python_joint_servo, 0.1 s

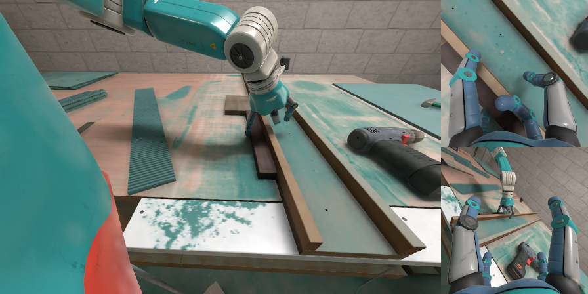R joints 22 50 -25 118 118 -41 40, 399 -111 215, 16 98 -10, 98 -17 -14, 126, tips 0 -73 123, 72 0 123, 0 72 123, -72 0 123. L joints 56 60 -71 118 -140 65 39, 487 228 52, 53 -10 -84, 63 -62 47, 93, tips 0 28 124, 72 0 123, 0 -79 120, 17 0 79. Torso joints 497. Camera 135 64 244, 54 58 -61, 74 -68 0
right.servo_j([0.377, 0.875, -0.441, 2.067, 2.060, -0.717, 0.706])
right.gripper.move(0.126)
right.move_thumb(0.000, -0.073, 0.123)
right.move_index(0.072, 0.000, 0.123)
right.move_middle(0.000, 0.072, 0.123)
right.move_ring(-0.072, 0.000, 0.123)
left.servo_j([0.970, 1.054, -1.245, 2.060, -2.444, 1.126, 0.682])
left.gripper.move(0.093)
left.move_thumb(0.000, 0.028, 0.124)
left.move_index(0.072, 0.000, 0.123)
left.move_middle(0.000, -0.079, 0.120)
left.move_ring(0.017, 0.000, 0.079)
torso.move(0.497)

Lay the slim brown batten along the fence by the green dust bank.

right.servo_j([0.376, 0.874, -0.439, 2.065, 2.062, -0.720, 0.703])
left.servo_j([0.969, 1.054, -1.243, 2.062, -2.449, 1.123, 0.686])
left.gripper.move(0.078)
left.move_thumb(0.000, 0.034, 0.124)
left.move_index(0.064, 0.000, 0.124)
left.move_middle(0.000, -0.056, 0.126)
left.move_ring(0.013, 0.000, 0.088)
